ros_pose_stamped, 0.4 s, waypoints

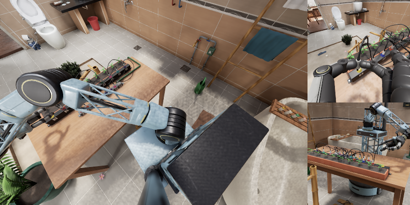R 687 634 213, 85 -31 -43, -38 -92 -10, 5, tips 0 -16 158, 30 98 176, 0 12 160, -30 94 176. Base. Camera -8 163 832, 39 -30 -87, -61 -79 0
pose: {position: {x: 0.6871, y: 0.6344, z: 0.2131}, orientation: {x: 0.822, y: -0.191, z: 0.532, w: 0.065}}
gripper: {position: 0.0046}
thumb: {thumb_x: 0.0000, thumb_y: -0.0162, thumb_z: 0.1576}
index: {index_x: 0.0303, index_y: 0.0978, index_z: 0.1755}
middle: {middle_x: 0.0000, middle_y: 0.0117, middle_z: 0.1599}
ring: {ring_x: -0.0303, ring_y: 0.0943, ring_z: 0.1759}
base: {forward: 0.0000, left: 0.0000, turn_left: 0.000}

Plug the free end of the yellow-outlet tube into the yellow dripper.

pose: {position: {x: 0.7334, y: 0.6191, z: 0.1311}, orientation: {x: 0.755, y: -0.137, z: 0.633, w: 0.103}}
gripper: {position: 0.0000}
thumb: {thumb_x: 0.0000, thumb_y: 0.0073, thumb_z: 0.1403}
index: {index_x: 0.0303, index_y: 0.0976, index_z: 0.1756}
middle: {middle_x: 0.0000, middle_y: -0.0235, middle_z: 0.1324}
ring: {ring_x: -0.0303, ring_y: 0.0944, ring_z: 0.1758}
